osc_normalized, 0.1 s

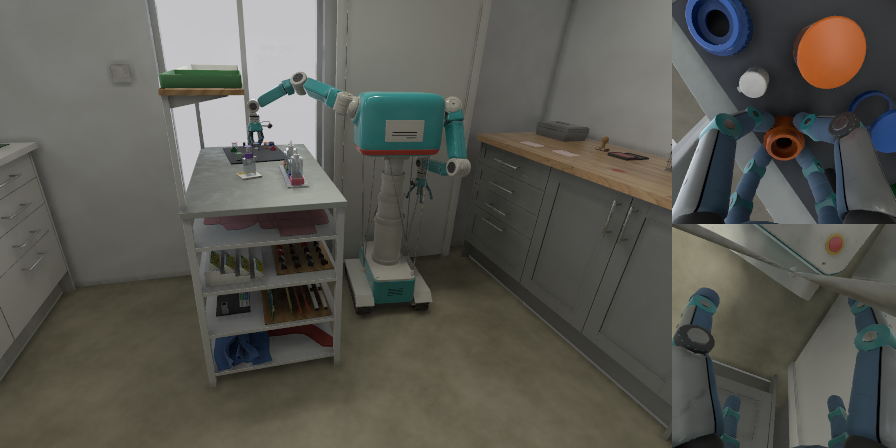R 131 -214 579, -1 0 -100, 98 -21 -1, 126, tips 0 -73 123, 72 0 123, 0 72 123, -72 0 123. L 294 746 873, -1 0 -100, -83 -56 0, 27, tips 0 20 123, 20 0 123, 0 -21 123, -21 0 123. Base. Camera -1876 575 1356, 90 -13 -42, -13 -99 2

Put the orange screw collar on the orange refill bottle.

[0.000, 0.000, 0.000, 0.000, 0.000, 0.000, -1.00, 0.000, 0.000, 0.000, 0.000, 0.000, 0.000, 0.000, 0.000, 0.000, 0.000, 0.000, 0.000, -0.005, -0.003, 0.018, 0.000, 0.000, 0.007, 0.82, 0.000, 0.000, 0.000, -0.007, 0.000, -0.007, 0.000, 0.010, -0.006, 0.011, 0.000, -0.008, 0.000, 0.000, 0.000]
